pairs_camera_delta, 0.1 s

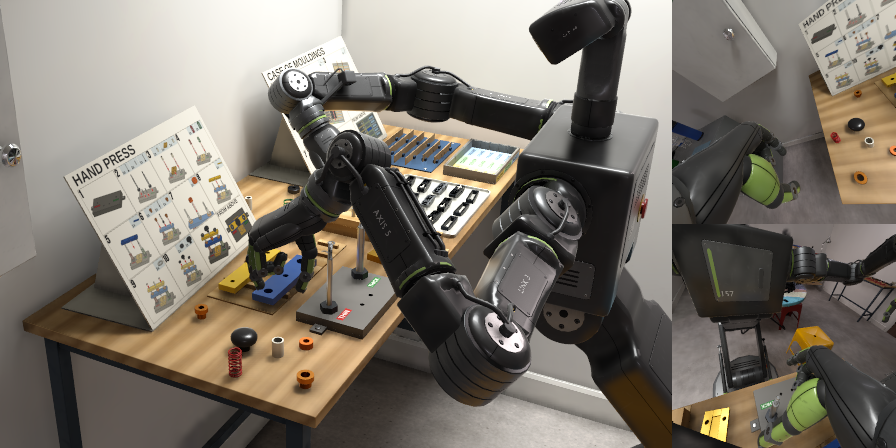R 46 -57 1577, 37 74 56, 41 41 -82, 72, tips 15 -12 123, 15 105 124, 6 44 75, -10 39 67, -22 39 60. L -77 80 1209, -2 90 44, 99 6 -8, 26, tips 15 -18 124, 15 -75 125, 6 -43 74, -10 -40 66, -22 -39 60. Base. Camera 828, 2 -90 -43

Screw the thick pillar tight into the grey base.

R: position x=+1 y=+7 z=+2 rotation rx=+0.1 ry=-3.8 rz=-1.9 grip=-23 thumb thumb_x=+0 thumb_y=+17 thumb_z=+2 index index_x=+0 index_y=-17 index_z=+2 middle middle_x=+0 middle_y=+0 middle_z=+0 ring ring_x=+0 ring_y=+1 ring_z=-1 little little_x=+0 little_y=+0 little_z=+0 | L: position x=+0 y=+0 z=+0 rotation rx=+0.0 ry=+0.0 rz=+0.1 grip=-1 thumb thumb_x=+0 thumb_y=+1 thumb_z=+0 index index_x=+0 index_y=+0 index_z=+0 middle middle_x=+0 middle_y=+0 middle_z=+0 ring ring_x=+0 ring_y=+0 ring_z=+0 little little_x=+0 little_y=+0 little_z=+0 | base forward=+0 left=+0 turn_left=+0.0
